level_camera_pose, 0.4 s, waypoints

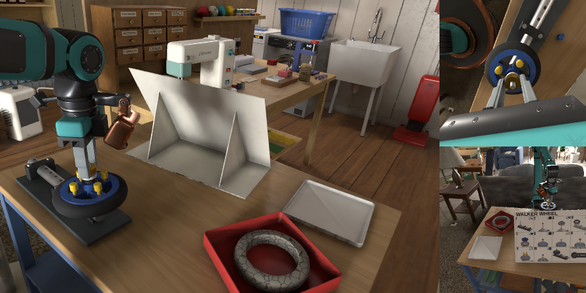R -245 345 549, 0 100 0, -2 0 100, 31. Camera 488, 3 45 89, 100 -7 0
R439586387500600500498500600031

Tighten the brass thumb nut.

R439586387500600501503499600021
